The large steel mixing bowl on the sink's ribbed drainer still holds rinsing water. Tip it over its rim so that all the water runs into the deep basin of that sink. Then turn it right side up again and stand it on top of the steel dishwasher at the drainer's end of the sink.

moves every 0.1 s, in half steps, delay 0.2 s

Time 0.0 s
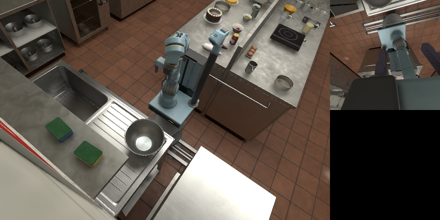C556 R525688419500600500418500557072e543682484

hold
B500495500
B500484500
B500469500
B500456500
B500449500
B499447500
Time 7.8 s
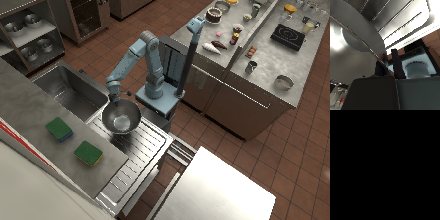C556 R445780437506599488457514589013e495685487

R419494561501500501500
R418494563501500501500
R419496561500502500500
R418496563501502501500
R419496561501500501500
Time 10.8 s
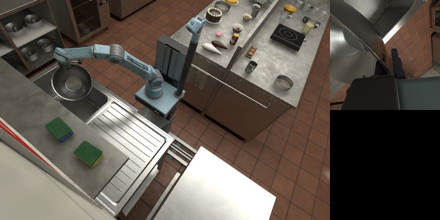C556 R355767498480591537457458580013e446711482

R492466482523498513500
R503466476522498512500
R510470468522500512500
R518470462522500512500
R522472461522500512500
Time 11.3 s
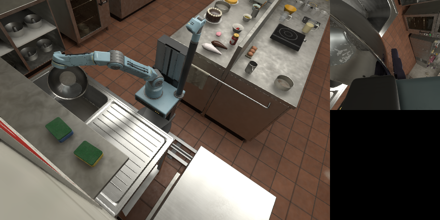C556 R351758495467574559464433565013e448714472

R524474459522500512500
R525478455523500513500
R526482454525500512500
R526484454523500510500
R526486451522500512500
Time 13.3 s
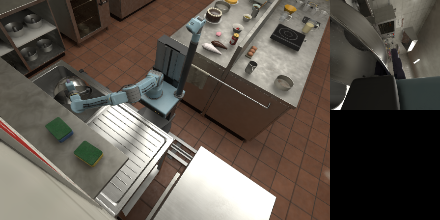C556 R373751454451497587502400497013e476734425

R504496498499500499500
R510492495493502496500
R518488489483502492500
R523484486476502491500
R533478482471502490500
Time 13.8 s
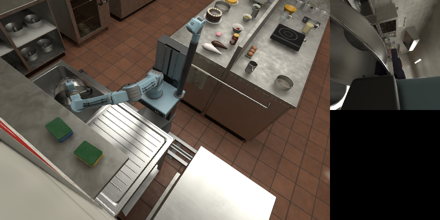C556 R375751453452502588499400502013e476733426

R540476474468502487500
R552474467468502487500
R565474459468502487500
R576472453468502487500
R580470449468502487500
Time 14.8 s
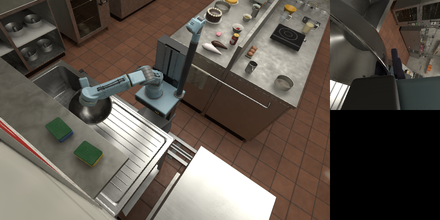C556 R409737431464562570475422557013e494708440

R588474440473502488500
R590474441473502488500
R588476443473502488500
R591478440471502487500
R591480440471502487500
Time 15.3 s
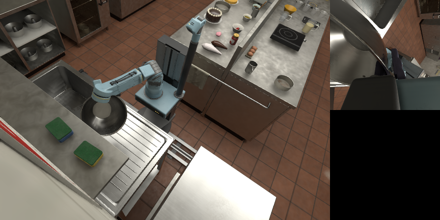C556 R436729414475584549468445577013e505702446

R588484440473504488500
R591486440473504488500
R591486440474502487500
R592488438474500487500
R594492437473502488500
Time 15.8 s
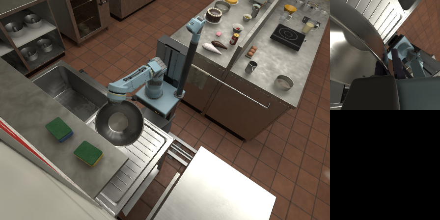C556 R458725399485595528465468588013e510699449

R592496438473502488500
R592496438473502488500
R591498437474502487500e534502501
R592500438474502487500e537502498
R592500438474502490500e537504498
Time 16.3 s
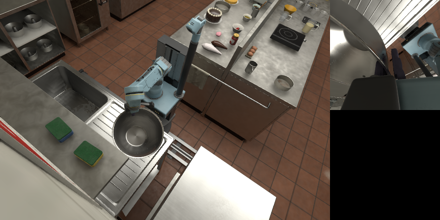C556 R486724381497600502464497593013e519699450

R587500441476502491500
R578500447477500490500
R558498461483500492500
R536498476488502495500
R516498485
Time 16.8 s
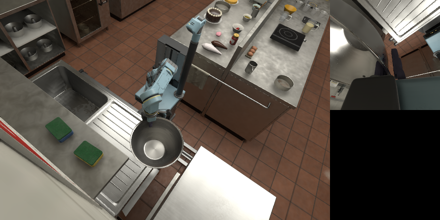C556 R508724367506598483466518592013e527700449

R505498494497500497500
hold
R499498501496500499500
R500498500
R500498500496500499500
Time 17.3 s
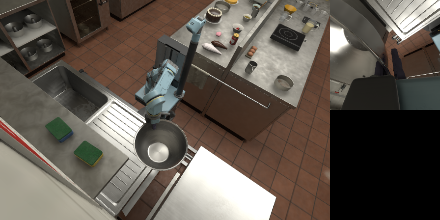C556 R510724365507598481467521592013e527700449

hold
hold
hold
hold
R500496500
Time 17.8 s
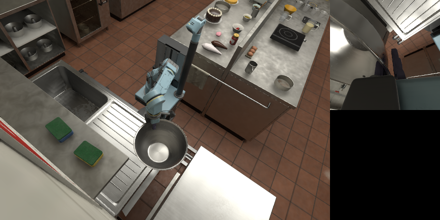C556 R510724365507598480467521592013e527700449

hold
R500496497
hold
hold
hold
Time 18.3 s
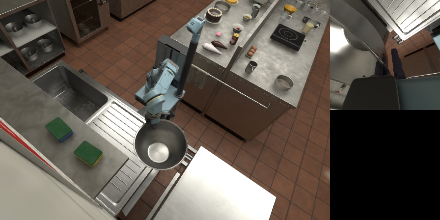C556 R510724365507598480467521592013e527700449

B500503500
B500510500
B500519500
B500529500
B500538500
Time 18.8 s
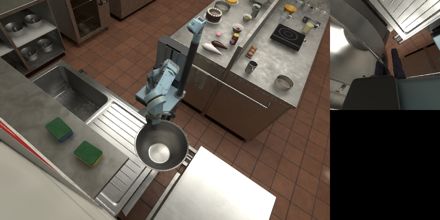C556 R513724362507598480467521592013e531700447

B501547499
B501553499
B500557500
B500561500
R500496500 B500564499
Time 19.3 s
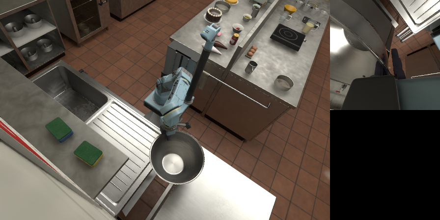C556 R535724347507598480467521592013e552700431

B500565499
B500564500
B500562500
B500557499
B500552499
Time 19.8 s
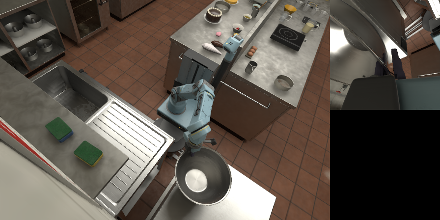C556 R564724327507598480467521592013e581700411

B500545500
B500536500
R496496502496500499500 B500528500
B500519500
B500509500
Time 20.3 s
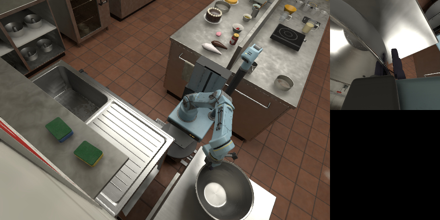C556 R582724313507598480467522592013e600700398

hold
R497496503
hold
hold
hold
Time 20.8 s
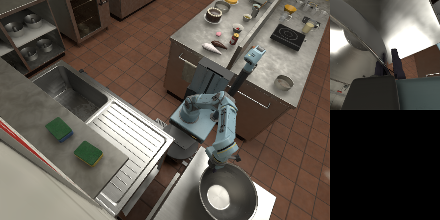C556 R584724312507598479467522592013e602700397

R500498500
R500502500
R500506500
R500508500
R500508500
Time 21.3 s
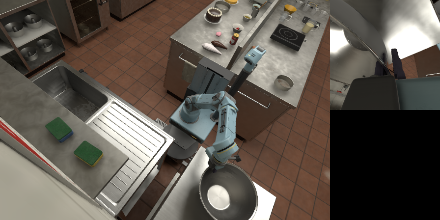C556 R584724312507598479467522592013e602700397

R500506500
R500508500
R501508501
R500508500
R500508500
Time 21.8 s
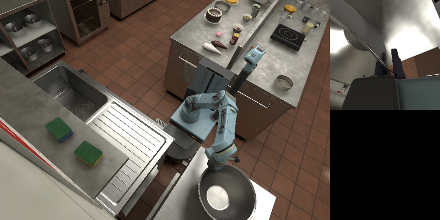C556 R584727312507598479467522592013e603700398

R500510500
R500508500
R500508500
R500510500
R500498500
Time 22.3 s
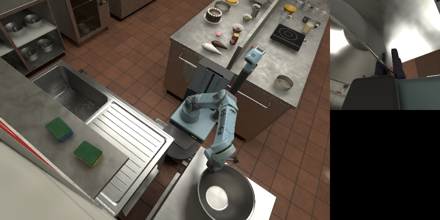C556 R584730312508597478467523592013e603699399

hold
hold
hold
hold
hold
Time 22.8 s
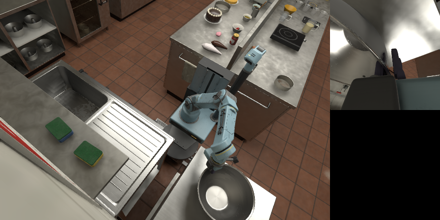C556 R584730312507597479467522592013e603699399

R500500497500500500540
R500500497500500500540
R500500500500500500540
R499500501500500500540
R499500501500500500531
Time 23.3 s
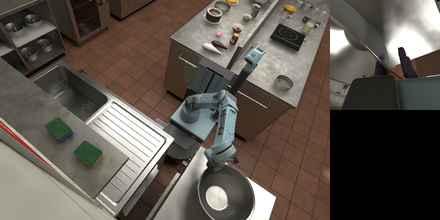C556 R584730312507598479467522592034e603699398

hold
hold
hold
R501494499
R501482496
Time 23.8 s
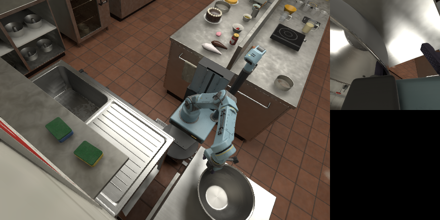C556 R584730312507598479467522592071e603699398

R501462496
R500436500
R496420516
R491418540
R486430566
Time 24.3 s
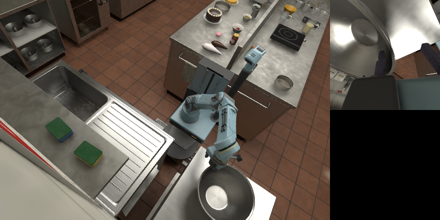C556 R584717313507598479467522592071e599701395

R484446586
R482464591
R481472589
R485480576
R491488551
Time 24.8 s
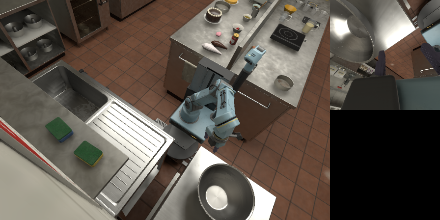C556 R579703335507597479467522592071e596690415

R494494527
R499498510
R500498503
hold
hold
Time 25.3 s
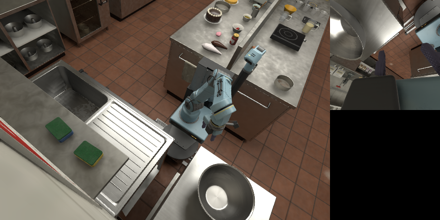C556 R578701343507598479467522592071e595687423

hold
hold
R500502500
hold
hold
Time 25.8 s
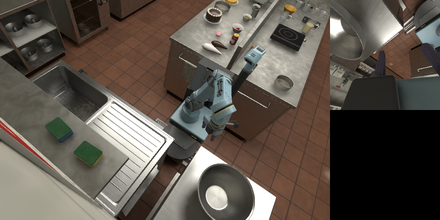C556 R578701342507598479467522592071e595687423

hold
hold
hold
hold
hold
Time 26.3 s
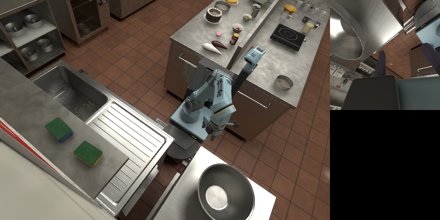C556 R578701342507598479467522592071e595687423

hold
hold
hold
hold
hold
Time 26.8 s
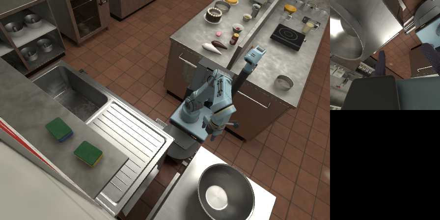C556 R578701342507598479467522592071e595687423

hold
hold
hold
hold
hold
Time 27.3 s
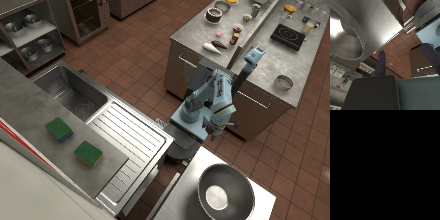C556 R578701342507598479467522592071e595687423

done
